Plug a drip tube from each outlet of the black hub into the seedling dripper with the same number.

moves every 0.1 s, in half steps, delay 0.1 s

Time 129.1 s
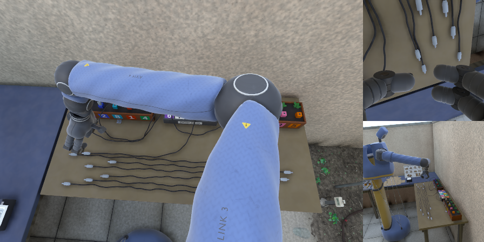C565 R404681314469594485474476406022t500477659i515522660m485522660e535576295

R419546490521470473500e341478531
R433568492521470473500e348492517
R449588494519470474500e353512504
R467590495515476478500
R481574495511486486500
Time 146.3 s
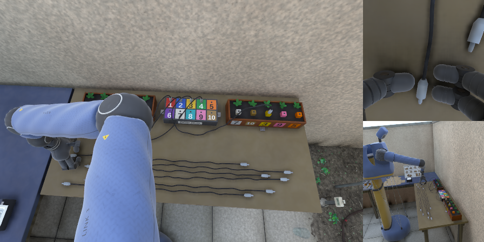C565 R378724309500600499512499401022t500477659i515522660m485522660e474593294

hold
hold
R499500498t500501500i500499500m500499500
Rt500506500i500495500m500495500
hold
Ri500495500m500495500
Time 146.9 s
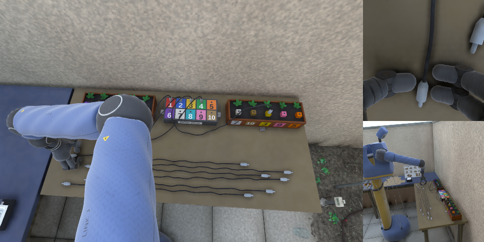C565 R378725309500600500512500401016t500480658i515519660m485520660e474593294

Rt500503500i500495500m500495500
Rt500498500i500499500m500499500
Rt500504497i500496498m500496498
Rt500510494i500491495m500491495
Rt500514492i500489494m500489494
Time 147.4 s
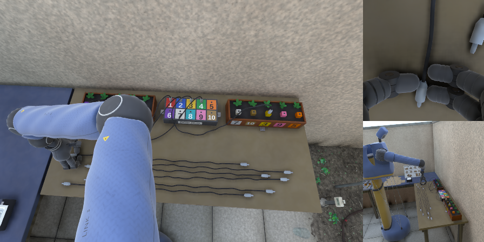C565 R378725309500600500512500401007t500484657i515513659m485514659e474593294

Rt500511494i500491496m500489495
Rt500509496i500494498m500490496
Rt500507497i500496499m500491497
Rt500505498i500497500m500493498
R499498498502500499500t500503499i500499500m500494499
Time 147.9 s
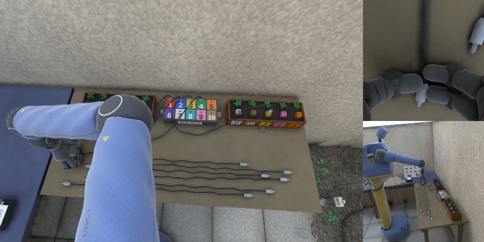C565 R378725309500600500512499401002t500487657i515509658m485514659e474593294

R499492498t500508496i500495497m500491496
R497482499t500513493i500491495m500487494
R500466500t500513492m500486493
R502454499t500513492i500491495
R513436499499504503500
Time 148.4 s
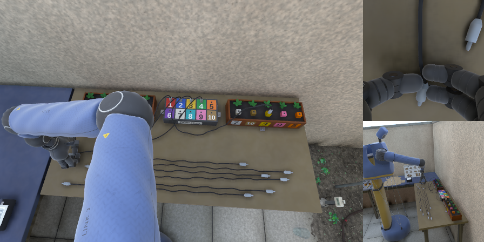C565 R378720309500600500512500401000t500488657i515508658m485514660e475591295

R527420497498510505500t500513492e559456520
R548414499498522510500m500485493e587444523
R568422496498536514500e625458515
R579432496495544519500e651484501
R582444497494548522500e665502487
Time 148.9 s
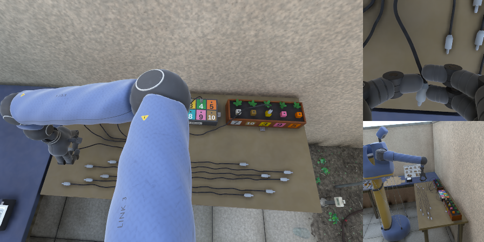C565 R390699309491600501491500400000t500488658i515507658m485514660e495580300

R582454499493550523500e663510474
R583464501493554523500
R586472502491556524500
R585480504490556526500
R584484507490556526500
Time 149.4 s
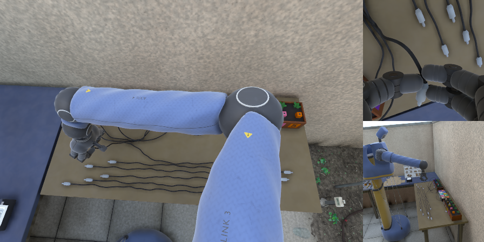C565 R413688309470595504446487417000t500488658i515507658m485514660e538583292

R586488506490558526500
R586490506488562527500e638528407
R586492506487564530500e632526398
R588494507486566532500e627530385
R590494506485566535500e619528378
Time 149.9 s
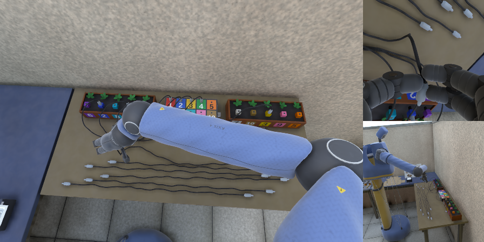C565 R436685312452586517416461461000t500488658i515507658m485514660e576590269

R588494507485566535500e607522376
R588498507485566535500e593518378
R586498508484566538500e584514378
R585500509485566540500e573510383
R584500507487564541500e564508387
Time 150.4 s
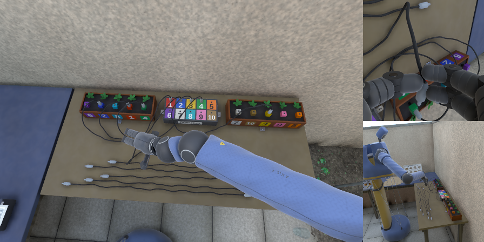C565 R460683315442572538429433521000t500488658i515507658m485514660e603596237

R585502509488564542500e554506393
R585502510489562544500e544504402
R584502513490562546500e536504412
R587502514490562548500e527506423
R587502519493560549500e519510433
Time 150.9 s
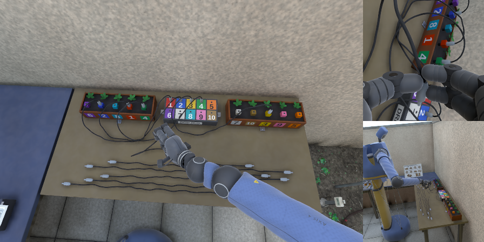C565 R484683320446556563486420558000t500488658i515507658m485514660e616596211

R588502522496558550500e512514442
R591504528498558551500
R591504534501558552500
R591506543504556553500
R592506556507554556500
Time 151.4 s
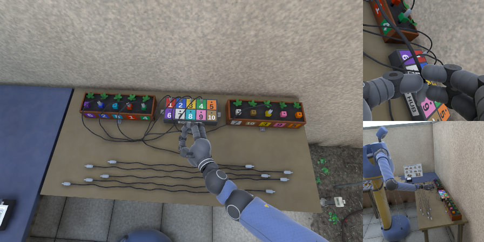C565 R510682329463536586554433551000t500488658i515507658m485514660e619600196

R589506572510550557500e470560500
R579508590514548557500e455574517
R566510604516544552500e439590531
R551514615516538547500e424598542
R539518618514530537500e421588550
